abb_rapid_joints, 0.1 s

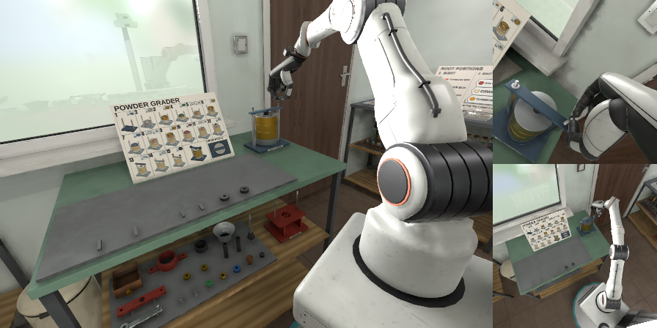R joints 45 39 56 9 64 -62, 678 -472 207, 3 0 -100, 99 -16 3, 0, tips 24 52 155, 26 81 157, 10 62 95, -14 59 85, -31 57 77. Torso joints 405. Base. Camera 56 403 392, 63 -64 -43, -73 -68 -6
MoveAbsJ [44.7,39.3,55.9,9.3,63.9,-62.5], vmax, fine, tool0;
g_MoveTo 0.0;
Set_thumb [24.5,51.9,155.0];
Set_index [25.7,80.6,156.6];
Set_middle [9.6,62.1,95.4];
Set_ring [-14.1,58.9,84.9];
Set_little [-30.9,56.7,77.4];
Set_torso [404.7];
Set_base [0.0,0.0,0.0];

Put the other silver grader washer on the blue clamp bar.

MoveAbsJ [44.7,39.2,57.3,10.2,62.5,-62.8], vmax, fine, tool0;
Set_thumb [24.5,55.5,153.2];
Set_index [25.9,77.2,155.1];
Set_middle [9.5,62.4,95.3];
Set_ring [-14.3,59.4,84.3];
Set_little [-30.0,57.0,77.1];
Set_base [0.1,0.2,0.0];
